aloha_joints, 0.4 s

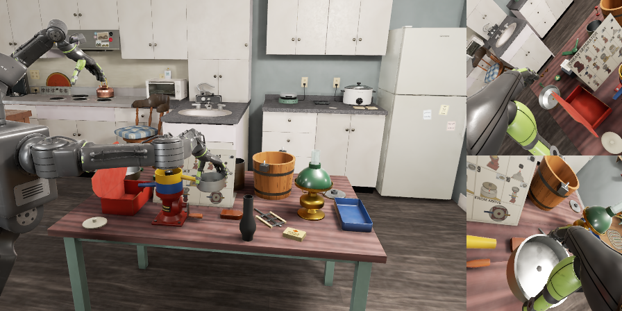R joints 95 61 -100 85 64 -57 51, 618 -406 230, 0 0 -100, 96 -29 0, 96, tips 15 -16 121, 21 112 121, 4 110 124, -13 107 121, -28 103 103. L joints 131 23 -75 81 90 -106 58, 484 79 612, 0 0 -100, -100 0 0, 96, tips 15 29 113, 21 -122 114, 4 -122 115, -13 -123 111, -29 -119 91. Torso joints 431. Base. Camera -537 -1082 748, 86 42 -30, 44 -90 1
[2.280, 0.402, -1.317, 1.414, 1.563, -1.843, 1.016, 1.00, 0.015, 0.029, 0.113, 0.021, -0.122, 0.114, 0.004, -0.122, 0.115, -0.013, -0.123, 0.111, -0.029, -0.119, 0.091, 1.659, 1.059, -1.749, 1.478, 1.121, -0.993, 0.888, 1.00, 0.015, -0.016, 0.121, 0.021, 0.112, 0.121, 0.004, 0.110, 0.124, -0.013, 0.107, 0.121, -0.028, 0.103, 0.103, 0.431, 0.000, 0.000, 0.000]

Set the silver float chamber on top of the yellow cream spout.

[2.282, 0.400, -1.317, 1.407, 1.563, -1.845, 1.011, 1.00, 0.016, 0.029, 0.113, 0.021, -0.122, 0.114, 0.004, -0.122, 0.115, -0.013, -0.123, 0.112, -0.029, -0.119, 0.091, 1.786, 0.970, -1.692, 1.567, 1.145, -1.226, 0.995, 1.00, 0.010, 0.000, 0.123, 0.020, 0.096, 0.126, 0.005, 0.098, 0.125, -0.011, 0.098, 0.123, -0.028, 0.103, 0.102, 0.429, 0.000, 0.000, 0.000]
